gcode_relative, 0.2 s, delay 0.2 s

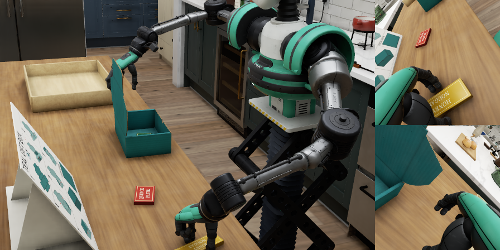R 469 -400 974, 2 1 -100, 98 18 2, 69, tips 15 5 124, 24 89 125, 6 89 125, -10 40 66, -22 39 60. L 477 456 864, 0 0 -100, -30 95 0, 56, tips 15 -11 124, 24 -83 125, 6 -82 125, -10 -41 66, -22 -39 60. Base. Camera 821 1313 1552, -31 -87 -39, -94 33 2

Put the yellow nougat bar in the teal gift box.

T1 G91 G1 X0.0 Y0.0 Z0.0 A0.0 B0.0 C0.0 S69.5
T2 G91 G1 X-0.3 Y0.7 Z0.5 A0.0 B0.0 C0.0 S43.0
T2 M100 (thumb) 0.0 -1.5 0.0
T2 M100 (index) 0.0 2.7 0.0
T2 M100 (middle) 0.0 1.9 0.0
